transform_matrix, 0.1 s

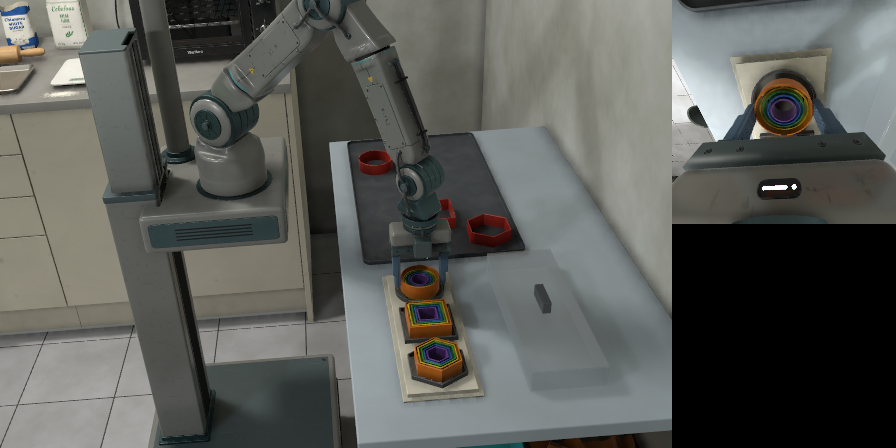R 427 -275 41, -1 0 -100, 100 0 -1, 77. Base. Camera 254 -1524 949, 1 85 -52, 100 -5 -6
matrix: -0.005 1.000 -0.006 0.427 1.000 0.005 0.000 -0.275 0.000 -0.006 -1.000 0.041; gripper: 0.077
base: 0.000 0.000 0.000

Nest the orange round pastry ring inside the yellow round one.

matrix: -0.004 1.000 -0.005 0.427 1.000 0.004 -0.001 -0.275 -0.001 -0.005 -1.000 0.035; gripper: 0.072
